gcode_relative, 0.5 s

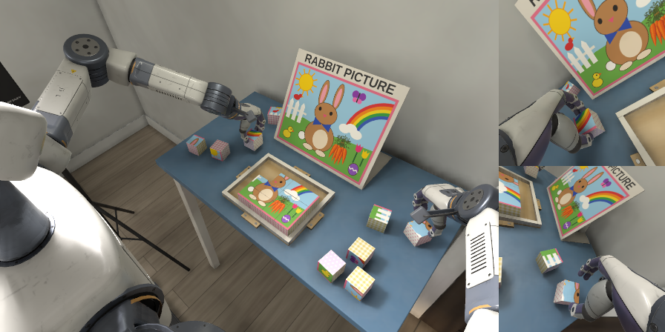R 658 -352 931, 6 -2 -100, 72 69 3, 54, tips 15 12 124, 24 81 125, 6 81 125, -10 40 66, -21 39 60. L 634 186 917, 0 0 -100, -100 -6 0, 40, tips 15 -19 124, 23 -74 125, 6 -74 125, -10 -42 56, -22 -42 51. Base. Camera 127 -376 1588, 44 52 -73, 69 -72 -10

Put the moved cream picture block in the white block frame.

T1 G91 G1 X0.3 Y0.1 Z-6.6 A1.0 B2.3 C13.1 S53.9
T2 G91 G1 X-0.1 Y-0.2 Z-7.1 A0.2 B0.0 C-2.0 S25.2
